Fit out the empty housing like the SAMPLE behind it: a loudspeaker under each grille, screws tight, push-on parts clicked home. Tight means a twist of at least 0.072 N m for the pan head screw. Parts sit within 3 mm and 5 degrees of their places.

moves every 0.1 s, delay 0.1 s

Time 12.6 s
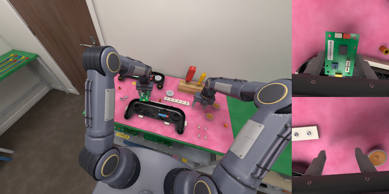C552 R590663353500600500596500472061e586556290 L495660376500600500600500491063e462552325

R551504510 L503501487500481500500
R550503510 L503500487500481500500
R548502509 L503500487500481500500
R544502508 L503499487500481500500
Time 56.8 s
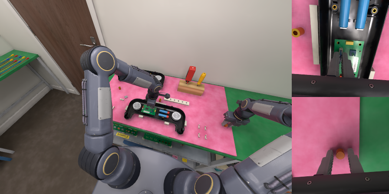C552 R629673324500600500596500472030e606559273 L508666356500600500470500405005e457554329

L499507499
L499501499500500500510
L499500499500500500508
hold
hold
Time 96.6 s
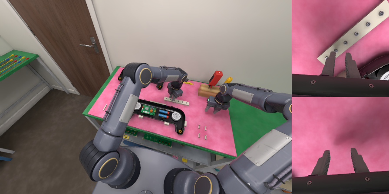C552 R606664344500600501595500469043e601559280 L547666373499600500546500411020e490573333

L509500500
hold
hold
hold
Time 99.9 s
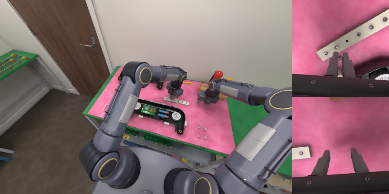C552 R595665362505599515595500469043e595562289 L542664372500600500563500422008e486568331

R484500549511500496500 L450490489500480500500
R488499549510500497500 L451492489500481500500
R492500550511500497500 L450495489500481500500
R495500550511500497500 L451499488500481500500
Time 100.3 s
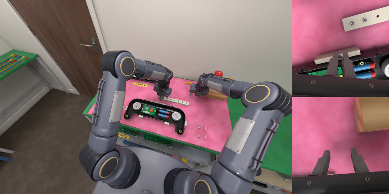C552 R589665384510595529595500469043e588568300 L521660368500600500583500444008e472555326

R498499550511500496500e489529522 L454505489500481500500
R502499552511500496500 L455511490500482501500
R504500549511500497500 L464515491499484501500
R506499545510500497500 L477516494499486500500
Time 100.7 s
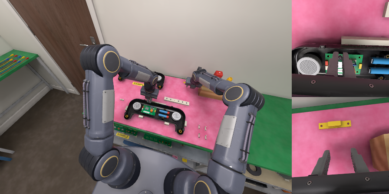C552 R588665407514589544595500469043e582580309 L501662363500600501595500469008e462548322

R507499537508500497500 L487512496500490500500
R506499524506500498500 L494506498
R504499511
R502498503
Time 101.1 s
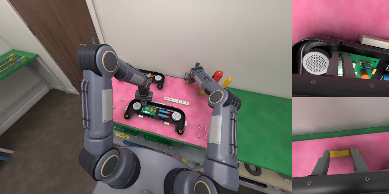C552 R590666422517583553595500469043e577594315 L494667361500600500599500483008e461549322

R501499500
hold
hold
L500499499
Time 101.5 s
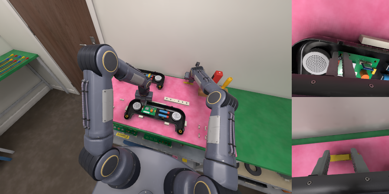C552 R591666424518582554595500469043e577596316 L494667362500600500599500483008e461549322

R500499498
L501499499
R501499498
hold
R500499498
hold
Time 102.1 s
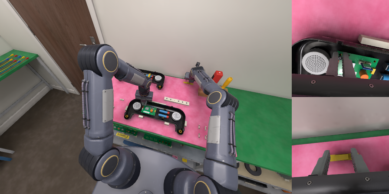C552 R591666424518582554595500469043e577595316 L494667361500600500599500483008e461549322

R500500499
R500506499 L500501499
R500511498 L500502499
R501511499 L500503499
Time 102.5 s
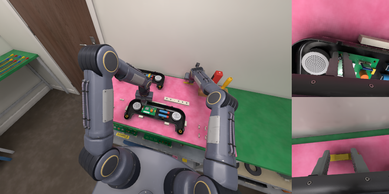C552 R591668423518582554595500469043e577596316 L494668361500600500599500483008e461549322

R500509499 L500503499
R499506498 L499503499
R499504498 L499503499
hold
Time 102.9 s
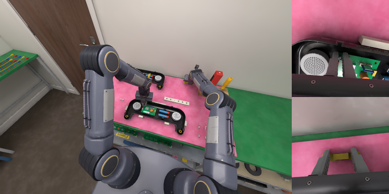C552 R591671423518582554595500469043e577599317 L494669362500600500599500483008e462550323

R500500499
hold
hold
R500499498501500500483 L500499499500500500505
hold
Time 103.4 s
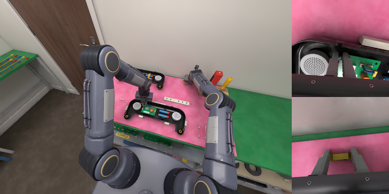C552 R592672424518582554595500469043e577599317 L494670361500600500599500483008e462550323

R500498499
hold
hold
hold
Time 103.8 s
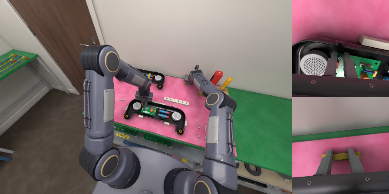C552 R592672423518582555595500469031e577599317 L494669361500600500599500483013e462550323

hold
R499495498 L500493499
R499490498500499500500 L499487500500500500507
R495488493500496500500 L498487502500504500500
R489489486500492500500 L496489504500510500500
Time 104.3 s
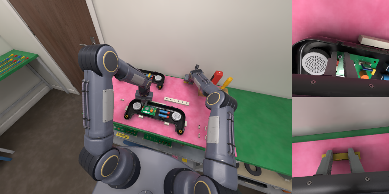C552 R591670423517582555595500470031e577597316 L494667362500600500599500483013e461549322

R481488477500486500500 L492489508500515500500
R474488470500482500500 L489489511500518500500
R472490467500481500500 L489491513500519500500
R472491465499481500500 L488493514500519500500
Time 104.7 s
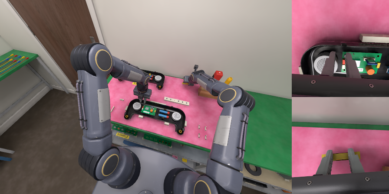C552 R584665415507581558599500488031e584583310 L491662365500600500593500463020e456548322

R471493464499480500500 L488496514501519500500
R472494466500480501500 L488498513501519500500
R472495465500480501500 L489499513500520500500
R472494465500480500500e522497482 L489499513500519500500
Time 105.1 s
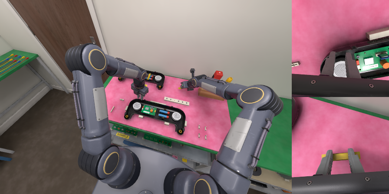C552 R572662400490582557598500517031e592574301 L486660372500600500578500438020e451550324

R471495465499480500500e522500483 L488500513500519500500
R472495465499481500500e520501484 L488500513500519500500
R472495464500480500500 L488500513500519500500
R472495464500480501500 L490500510500517500500
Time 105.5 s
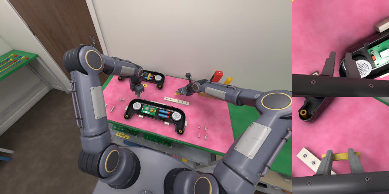C552 R559660385475582551589499545031e600572293 L481660378500600500557500418020e446553327

R473495465500481501500 L493501507500514500500
R473496464500481500500 L496501505501510500500
R472496464500480500500 L498501502501505500500
R472497464499480500500
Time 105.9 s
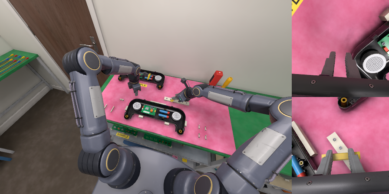C552 R547658370461582542572499569031e606572287 L478661382500600500538500408020e444555329

R473498464499481500500 L500499499
R473500464500481501500 L500499499500500500500
R475503465500481501500
R478507469500483500500
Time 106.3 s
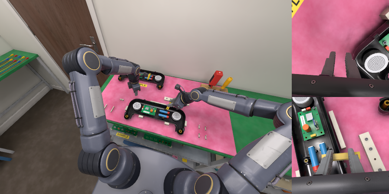C552 R534658353449582527546500589031e611576285 L478661382500600500537500407020e443556329

R484512477500487500500 L500499499
R489515484500491500500
R495510492500495500500
hold
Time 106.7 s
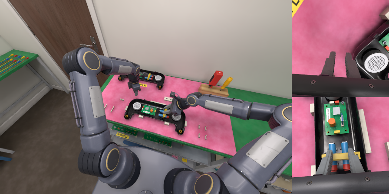C552 R528662345445582518531500595031e611579287 L478661382500600500537500407020e443556329

hold
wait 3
R500500500
hold
R500499500
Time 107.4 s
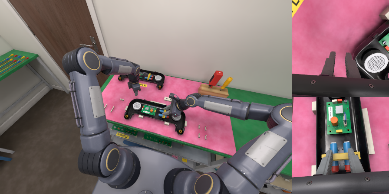C552 R528663344445582517529500596031e611580287 L478661382500600500537500407020e443556329

hold
hold
R499502498
R498505498
R498505499e500507504
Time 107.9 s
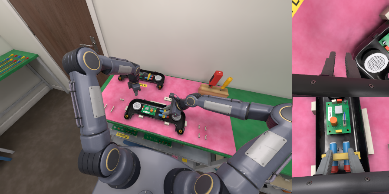C552 R527664344445582517529500596031e611580287 L478661382500600500537500407020e443556329

R499504499
R500503499
hold
hold
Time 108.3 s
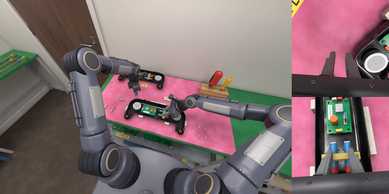C552 R527666344445582517529500596031e611582288 L478661382500600500537500407020e443556329

R500500499500500500510
R500500499500500500507
hold
hold
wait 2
